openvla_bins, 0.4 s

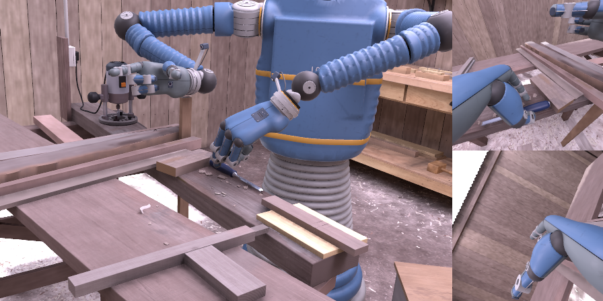R -235 -222 1431, -8 18 -98, -100 -5 7, 110, tips 26 -18 196, 27 167 197, 10 70 120, -19 64 107. L 5 27 1455, -32 73 60, 80 -13 58, 22, tips 26 -41 198, 28 -108 200, 11 -70 119, -18 -65 106. Camera 510, 5 -95 -30

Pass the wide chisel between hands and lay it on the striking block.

128 128 128 128 128 128 183 128 128 128 128 128 128 128 128 128 128 128 128 128 138 131 128 128 128 28 127 127 128 128 128 129 128 128 128 128 128 129
